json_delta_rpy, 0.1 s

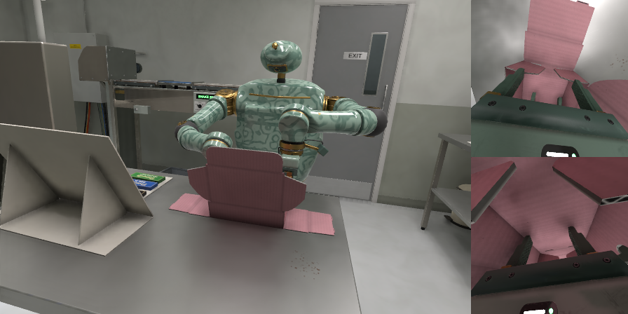R 577 -4 18, 0 51 -86, -100 0 0, 72. L 561 98 80, 0 0 -100, 100 1 0, 96. Base. Camera 1331 143 400, -93 -24 -28, -27 96 4

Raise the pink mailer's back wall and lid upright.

{"left": {"position": {"x": 0.7, "y": 0.2, "z": -1.8}, "rotation": {"roll": -0.1, "pitch": -0.6, "yaw": 0.0}, "grip": 0.64}}
